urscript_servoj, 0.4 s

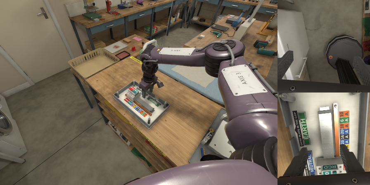R joints 92 34 -114 69 -69 10 102, 581 -256 1009, 1 0 -100, -41 91 0, 58. L joints 5 128 -8 118 -69 32 132, 367 432 1220, 0 0 -100, 22 -98 0, 110. Torso joints 886. Base. Head -21 49. Camera 130 -24 1594, 61 -23 -75, -35 -94 0
servoj([1.6133, 0.5898, -1.9947, 1.1994, -1.1969, 0.1722, 1.7792]) # right
rq_move(120) # right
servoj([0.0857, 2.2308, -0.1344, 2.0509, -1.2050, 0.5611, 2.3024]) # left
rq_move(0) # left
set_torso([0.886])
set_base([0.000, 0.000, 0.0000])
set_head([-0.3593, 0.8505])

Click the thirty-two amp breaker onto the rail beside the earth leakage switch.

servoj([1.6596, 0.9404, -2.0148, 1.4427, -1.1994, 0.0965, 1.9060]) # right
rq_move(111) # right
servoj([0.0804, 2.2322, -0.1317, 2.0452, -1.2047, 0.5634, 2.2995]) # left
set_torso([0.885])
set_base([0.000, 0.000, -0.0003])
